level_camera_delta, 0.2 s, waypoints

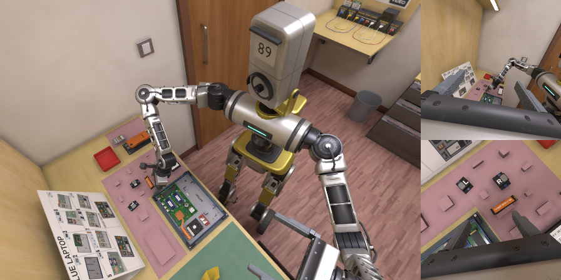R -295 957 459, -45 89 -6, -25 -6 97, 90. L 105 490 99, -82 7 57, 58 3 82, 110. Base. Camera 1020, -2 80 60, 100 3 0

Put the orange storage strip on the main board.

R480501512499483495500 L500500500 B500500500
